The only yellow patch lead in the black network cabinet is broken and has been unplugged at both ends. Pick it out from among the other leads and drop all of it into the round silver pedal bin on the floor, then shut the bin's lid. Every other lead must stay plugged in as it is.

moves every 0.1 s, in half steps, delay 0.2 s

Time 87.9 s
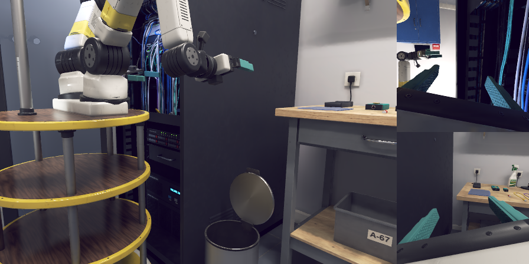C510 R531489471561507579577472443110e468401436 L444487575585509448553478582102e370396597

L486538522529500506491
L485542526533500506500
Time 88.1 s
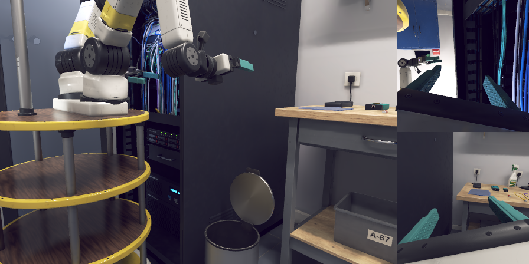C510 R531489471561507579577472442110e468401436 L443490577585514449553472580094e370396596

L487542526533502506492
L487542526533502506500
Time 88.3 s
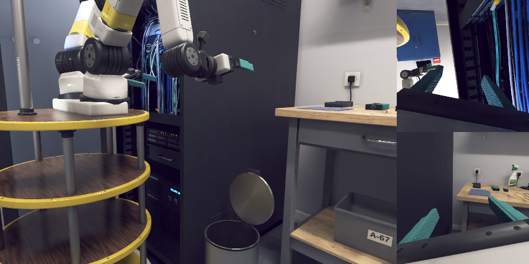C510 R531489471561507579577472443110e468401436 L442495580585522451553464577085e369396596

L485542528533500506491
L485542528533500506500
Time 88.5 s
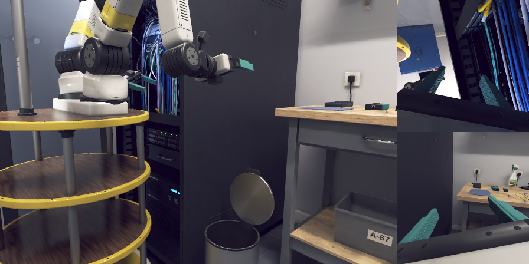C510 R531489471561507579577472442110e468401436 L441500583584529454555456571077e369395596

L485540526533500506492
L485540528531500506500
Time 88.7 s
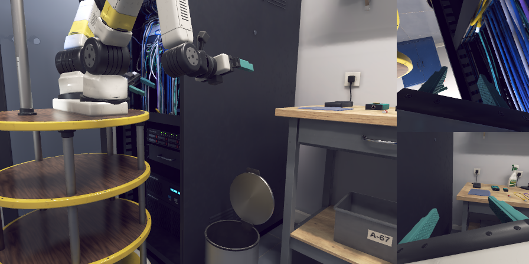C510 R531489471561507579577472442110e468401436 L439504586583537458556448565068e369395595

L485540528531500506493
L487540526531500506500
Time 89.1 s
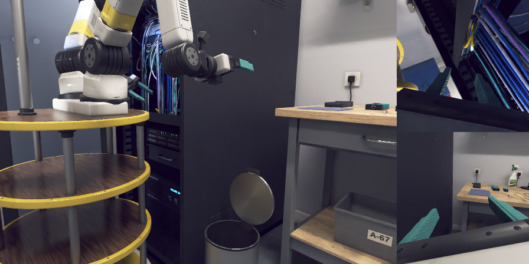C510 R531489471561507579577472443110e468401436 L436513592581549468558436551053e368395595

L490522519518500503500
L493516513514500503500
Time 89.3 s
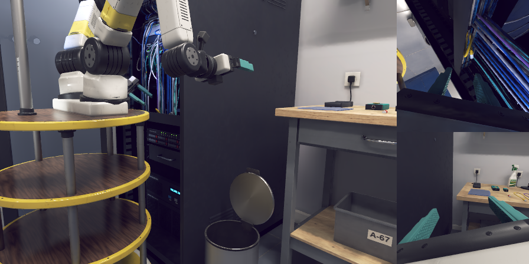C510 R531489471561507579577472442110e468401436 L435517594580554473560433544049e368395596

L496510509510498502500
L497504506
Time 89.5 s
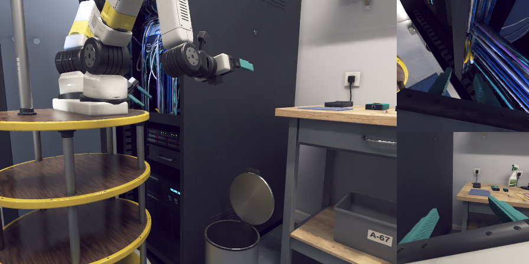C510 R531489471561507579577472442110e468401436 L435520596579556477560431539049e368396596

L498500502502500500500
hold
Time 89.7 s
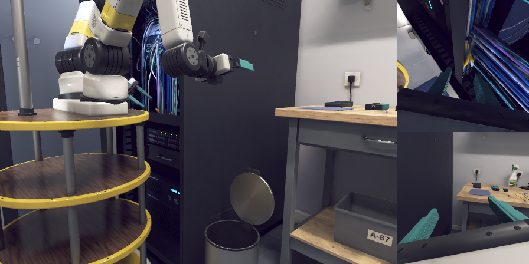C510 R531489471561507579577472442110e468401436 L434521597579557479561430538049e368396597

hold
hold
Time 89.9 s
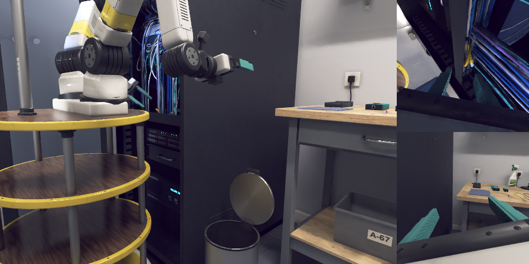C510 R531489471561507579577472442110e468401436 L434521597579557479561430537049e368396597

hold
hold
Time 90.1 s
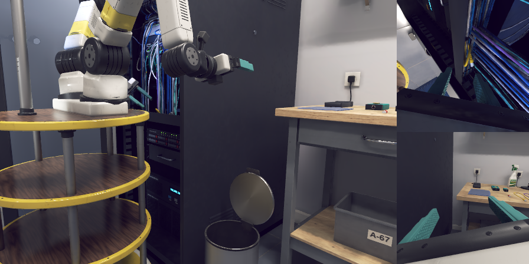C510 R531489471561507579577472442110e468401436 L434521597579557479561430537049e368396596

L496498499
hold
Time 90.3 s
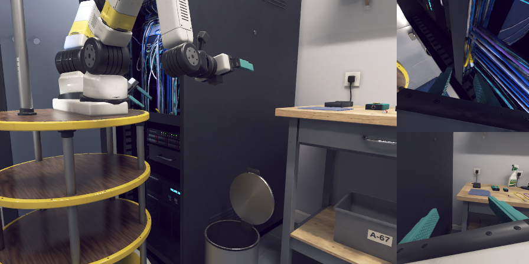C510 R531489471561507579577472442110e468401436 L434521597579557479561430537049e368396596

hold
L498500500500500500496
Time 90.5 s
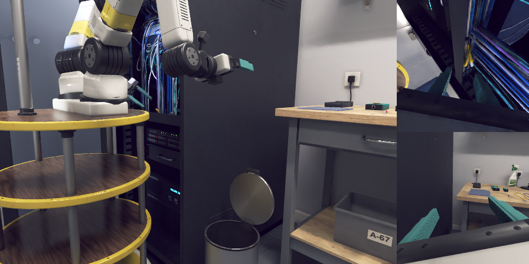C510 R531489471561507579577472442110e468401436 L434520597579557479561430537049e368396596

L504504499
L512510500502500502487
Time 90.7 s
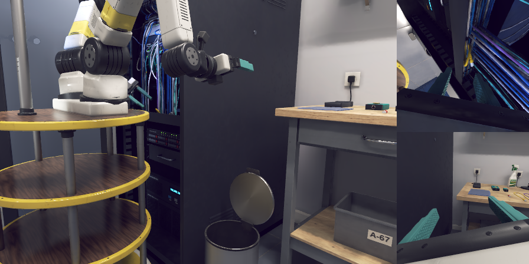C510 R531489471561507579577472442110e468401436 L434520597579557479561430537049e368396596

L526518501505498505500
L535522500505498507494
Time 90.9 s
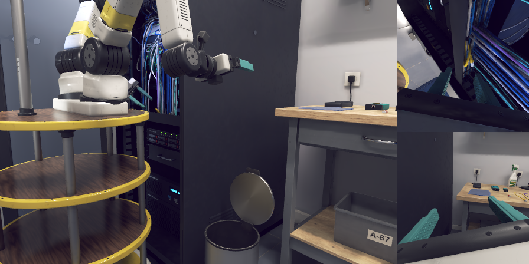C510 R531489471561507579577472442110e468401436 L435521597579558479561430537048e369396597

L535524497505498507500
L529524495505498505500
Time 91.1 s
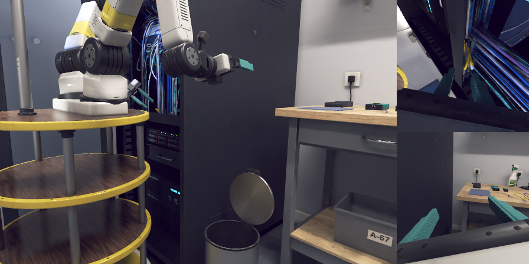C510 R531489471561507579577472442110e468401436 L439524598578560481562431536031e370397598

L525520495
L521518496
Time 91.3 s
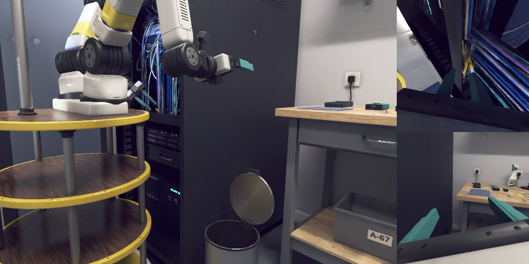C510 R531489472561507579577472442110e468401436 L443526597576562482564432536032e374398599

L515514497
L509508496
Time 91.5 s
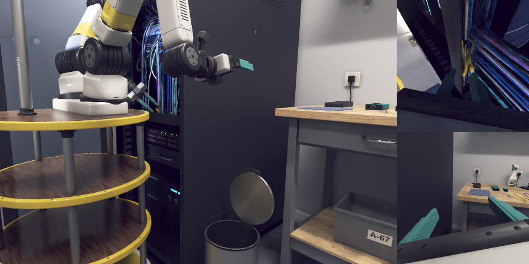C510 R531489471561507579577472442110e468401436 L445528597576563483564432535032e376400601

hold
L500500500
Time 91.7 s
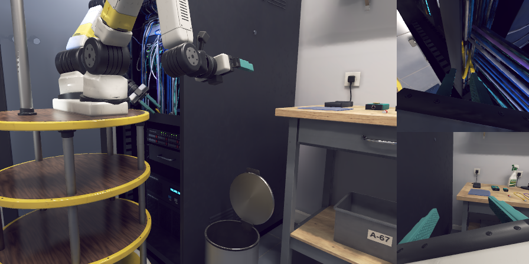C510 R531489471561507579577472442110e468401436 L447530597576563483564432535032e378401602

hold
L498498500500500500468
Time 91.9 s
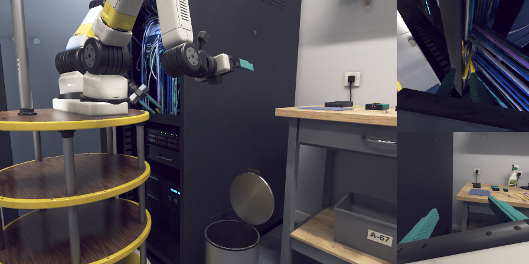C510 R531489471561507579577472442110e468401436 L447530596576563483564432535032e378402603

hold
hold
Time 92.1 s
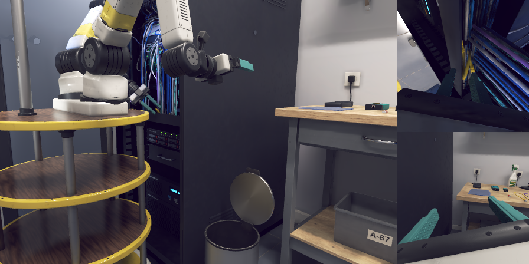C510 R531489471561507579577472442110e468401436 L448530596576563483564432535032e379402603

hold
L498500500
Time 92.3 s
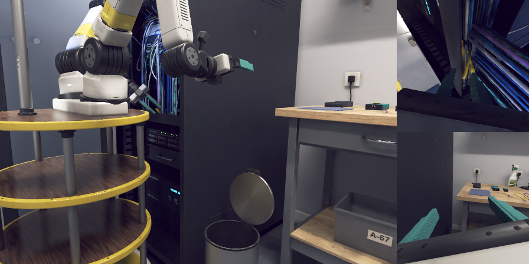C510 R531489471561507579577472442110e468401436 L448530596576563483564432535032e378402603

hold
hold
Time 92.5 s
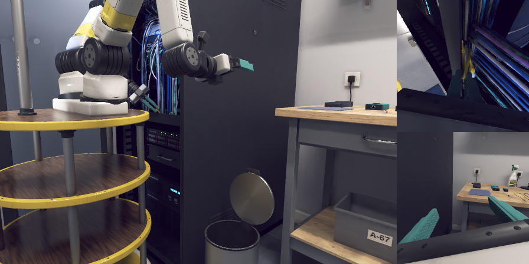C510 R531489471561507579577472442110e468401436 L448530596576563483564432535005e378402603

hold
hold
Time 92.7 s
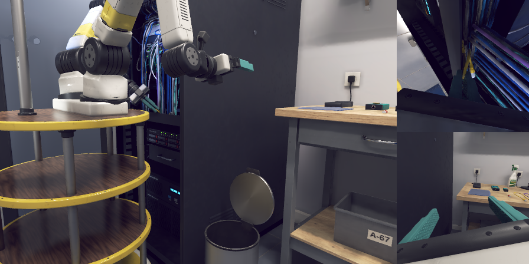C510 R531489471561507579577472442110e468401436 L448530596576563483564432535005e379402603

hold
L496490497
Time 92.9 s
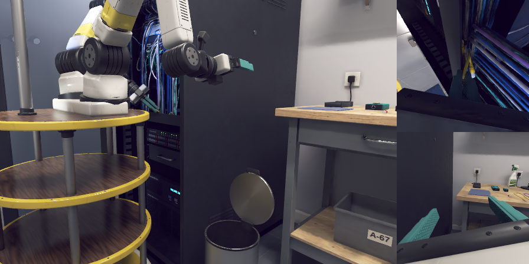C510 R531489471561507579577472442110e468401436 L448530596576563483564432535005e379402603

L493478493500504500500
L488460486500508500500
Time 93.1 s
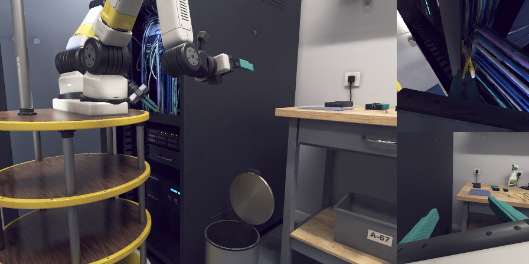C510 R531489471561507579577472442110e468401436 L447530596576563483564432535005e379402603

L483446481500512500500
L481442474500518500500
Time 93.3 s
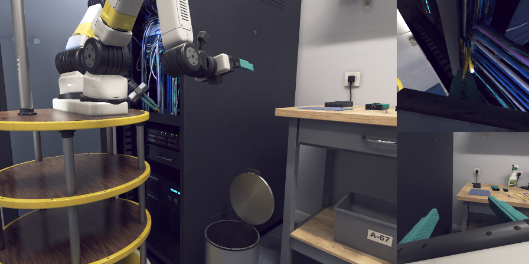C510 R531489472561507579577472443110e468401436 L447528596576563482565432534005e378400601

L478446467502522500500
L477458459504528501500
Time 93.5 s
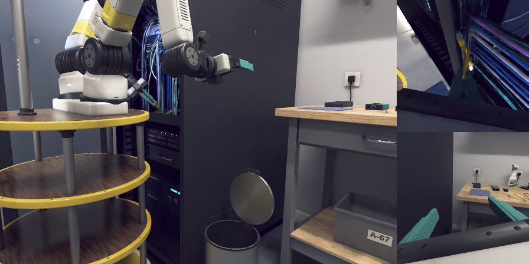C510 R531489471561507579577472442110e468401436 L445521593574563478567432530005e375395595

L476468453504530503500
L476480455504530503500
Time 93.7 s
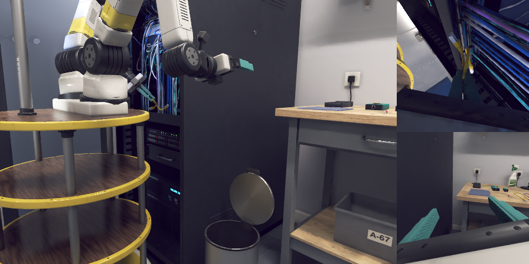C510 R531489471561507579577472442110e468401436 L443515589572564473569432523005e372390588

L477486459504528503500
L482490466502524500500
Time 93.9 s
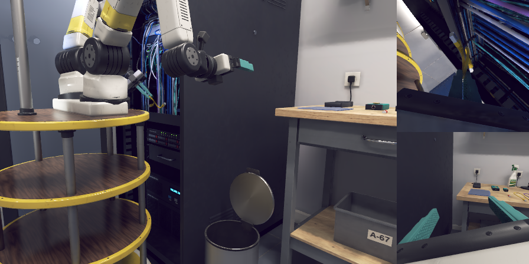C510 R531489471561507579577472442110e468401436 L440512584568565466572433514005e371388583

L486492475502518500500
L491494484502512500500
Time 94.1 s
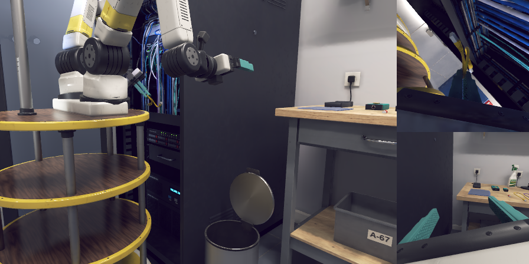C510 R531489471561507579577472442110e468401436 L438511580563566460574433506005e371386580

L494496489500508500500
hold
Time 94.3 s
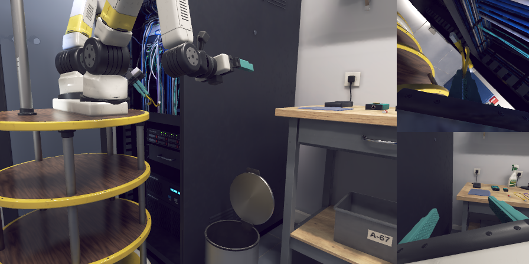C510 R531489471561507579577472442110e468401436 L437511577561567457574433501005e371386579

L496500499500500500500
hold
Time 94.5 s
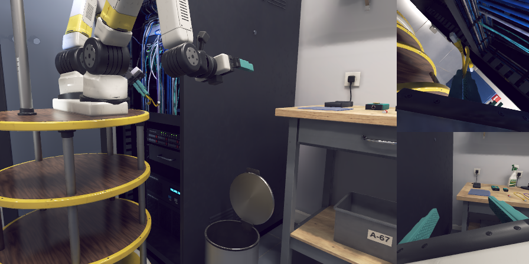C510 R531489471561507579577472442110e468401436 L437510576559567455574433499005e371386579

hold
hold
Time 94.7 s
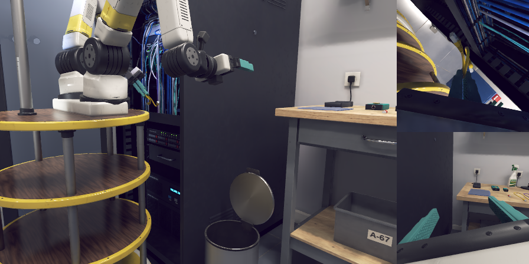C510 R531489471561507579577472442110e468401436 L437510576559567455574433499005e371386579

L500494492502504500500
L504486480502508502500
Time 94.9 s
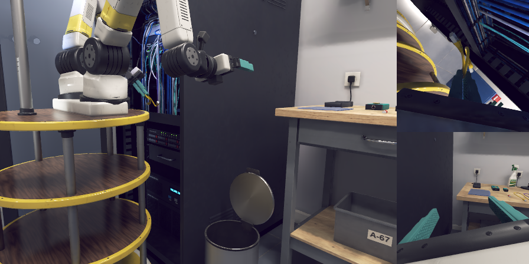C510 R531489471561507579577472442110e468401436 L436510576560567455574433499005e371386579

L508476459503516505500
L512468439505524507500
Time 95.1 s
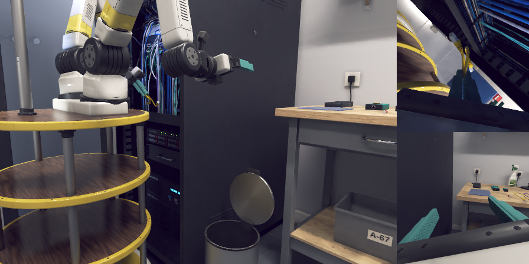C510 R531489471561507579577472442110e468401436 L437510575558567455575434497005e371385578

L517462422507528507500
L519460412507530507500
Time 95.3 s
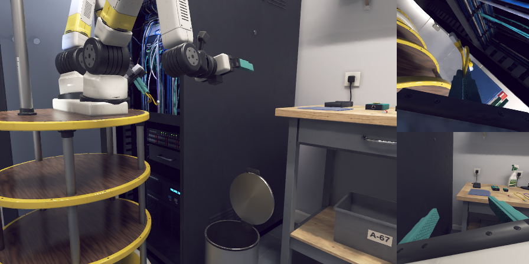C510 R531489471561507579577472442110e468401436 L438507570553569452576435491005e370384574

L520464406507530507500
L522472404509528506500
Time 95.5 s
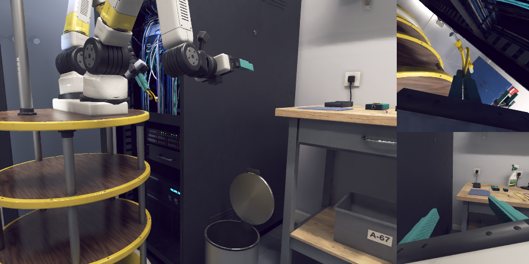C510 R531489471561507579577472442110e468401436 L440503561546573448576438481005e370381568

L525482403509524504500
L526492403509520504500
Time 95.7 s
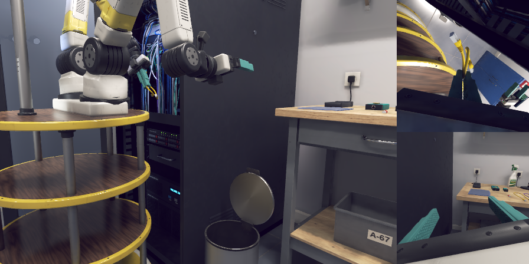C510 R531489471561507579577472442110e468401436 L442500553539575447576441473005e369380562

L528502404510516502500
L532512406511512498500
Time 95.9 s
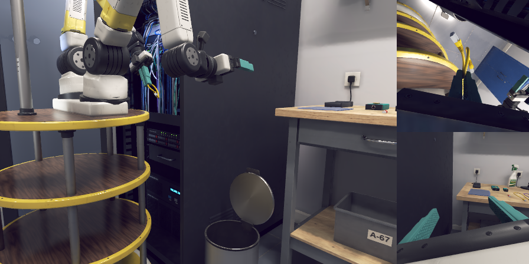C510 R531489471561507579577472442110e468401436 L446498540531579446574445461005e369379558

L539522414513508496500
L549530422513504496500
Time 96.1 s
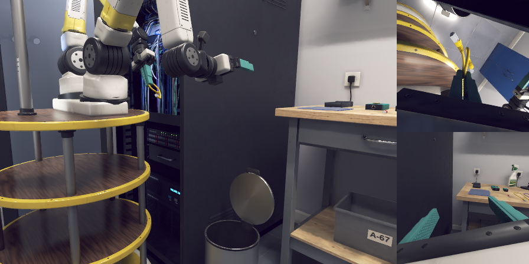C510 R531489471561507579577472442110e468401436 L449499529527581448572447455005e371379556

L562536432514500492500
L570540440514498490500
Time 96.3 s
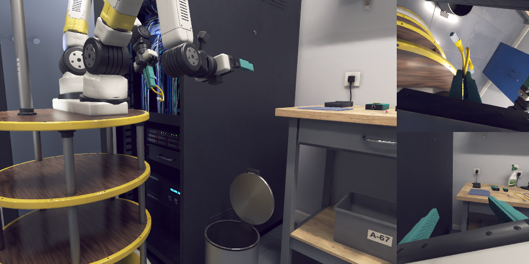C510 R531489471561507579577472442110e468401436 L454501520527584452570449450005e375379557

L575546449514494488500
L577552458514488488500
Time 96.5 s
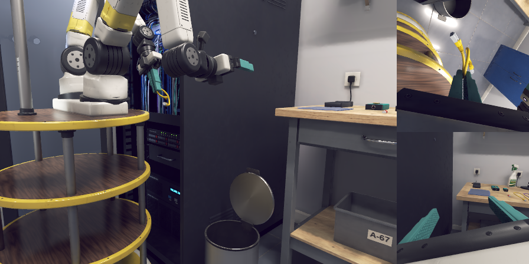C510 R531489471561507579577472442110e468401436 L461506512529585456568450447005e384380559

L580556464515486487500
L581558471513484484500
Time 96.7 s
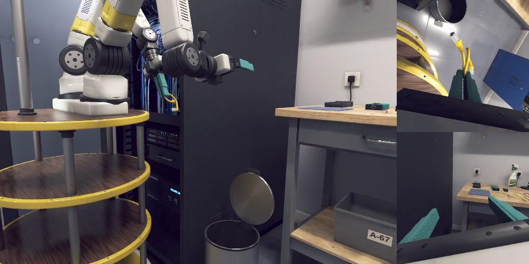C510 R531489471561507579577472442110e467401436 L470511507533586461568450446005e396383558

L580560474513484484500
L579562478515484485500
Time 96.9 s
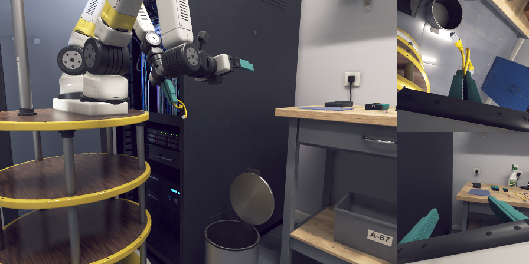C510 R531489471561507579577472442110e467401436 L479517502539586468568450447005e407386554

L577566480515484485500
L574570484515486487500
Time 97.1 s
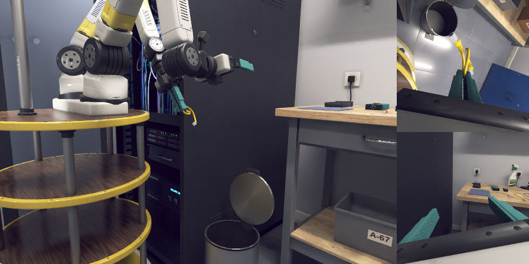C510 R531489471561507579577472442110e467401436 L488524499545585474568448448005e418391551

L571574489515488487500
L567578492517488487500
